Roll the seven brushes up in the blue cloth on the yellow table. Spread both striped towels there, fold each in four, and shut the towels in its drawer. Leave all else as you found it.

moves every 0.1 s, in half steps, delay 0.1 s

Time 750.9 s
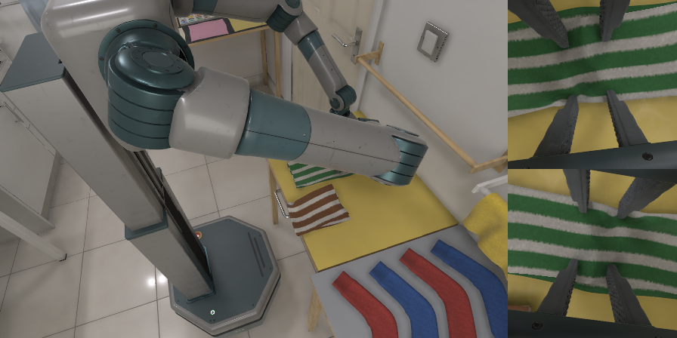C550 R567719423493597523596500528037e556604339 L562718444500600500404500471036e515594487

L498506501
L498506501
R499506498500500500495 L498508501500500500495
L498506499
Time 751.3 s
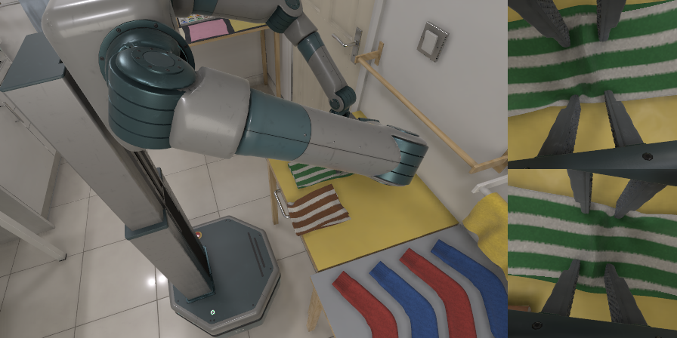C550 R568719423493597524596500528032e556604339 L561719444500600500404500471032e515595487

R497504497 L498506499
L498506499
R497506497501500498494 L498508501500500500494
L498506499
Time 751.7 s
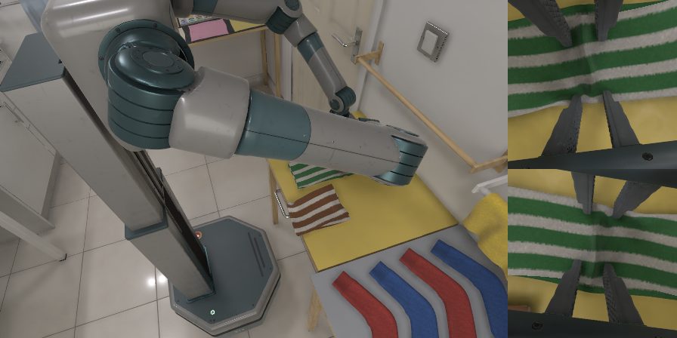C550 R567719423493597524596500528026e556604339 L562720444500600500404500471026e515595487

L496504501
hold
R499506498498500499494 L496504501500500500495
hold
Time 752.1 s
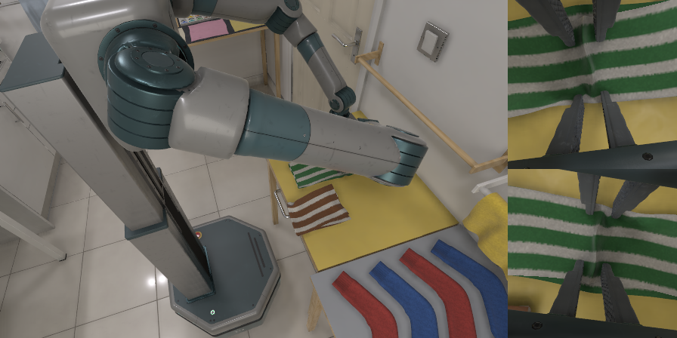C550 R567719423493597524596500528021e556604339 L562720444500600500404500471022e514595487

R499506498498500499494 L496504501500500500494
hold
R499504498500500500495 L496504499499500502494
hold
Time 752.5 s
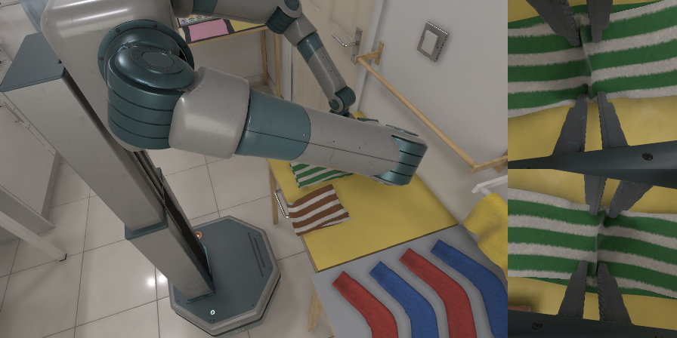C550 R567719423493597523596500529011e556604339 L562720444501600500404501471012e514595487

R499506498500500500496 L496504499499500502496
hold
L496504501500500500495
L496504501500500500495
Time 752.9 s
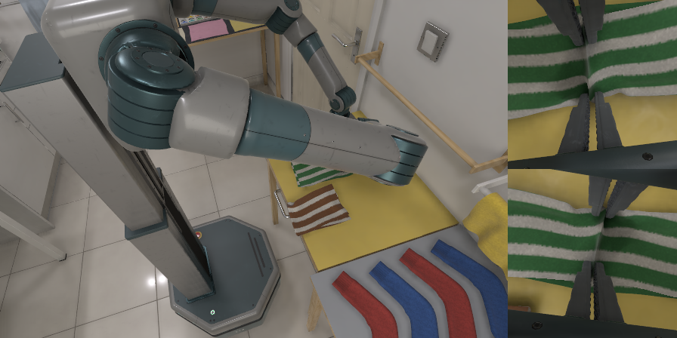C550 R567719423493597523596500529005e556604339 L562720444500600500404500471007e514595487

hold
hold
L495506503
L495504503
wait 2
